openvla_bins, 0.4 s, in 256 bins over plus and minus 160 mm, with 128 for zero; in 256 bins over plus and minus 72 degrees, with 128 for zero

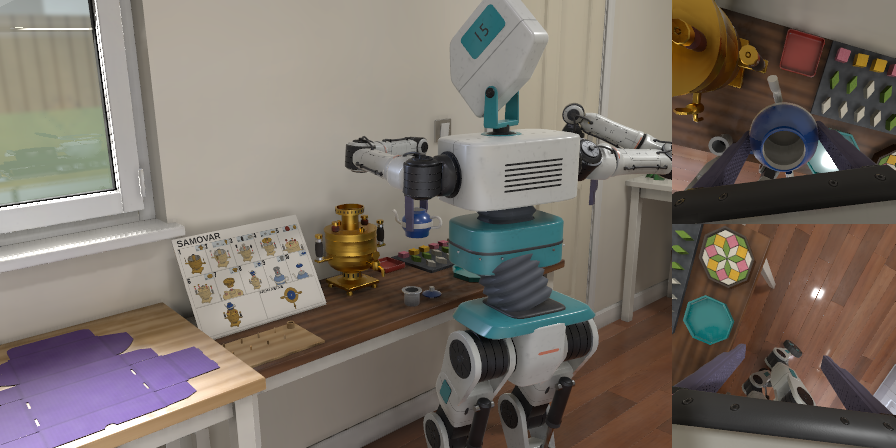R 717 -79 1908, 4 97 25, 80 12 -59, 128. L 271 -2 2070, 4 97 25, 51 -24 83, 103. Base. Camera 730, -4 -97 -25

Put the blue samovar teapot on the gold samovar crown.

128 128 128 128 128 128 255 109 62 108 127 101 121 185 128 128 128
